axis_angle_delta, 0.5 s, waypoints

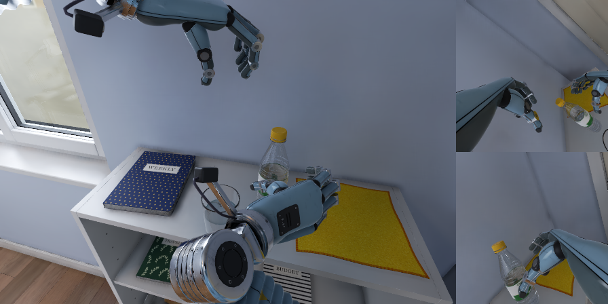R 469 8 145, 81 37 -45, 45 -89 8, 94, tips 16 34 127, 25 145 127, 6 144 127, -11 145 122, -28 148 106. L 509 137 328, 31 -4 -95, -45 88 -18, 50, tips 16 -56 128, 25 -122 128, 6 -123 128, -11 -123 123, -28 -126 106. Camera 107 23 443, 80 21 -56, 26 -97 0

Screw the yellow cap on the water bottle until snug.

right position: -2.8 -1.3 2.4; rotation: -0.10 -0.29 -0.95 0.4; gripper: 9.4; thumb: 0.0 0.0 0.0; index: 0.0 0.1 0.0; middle: 0.0 0.0 0.0; ring: 0.0 0.0 0.0; little: 0.0 0.0 0.0
left position: 0.0 0.0 0.0; gripper: 5.0; thumb: 0.0 0.0 0.0; index: 0.0 0.0 0.0; middle: 0.0 0.0 0.0; ring: 0.0 0.0 0.0; little: 0.0 0.0 0.0
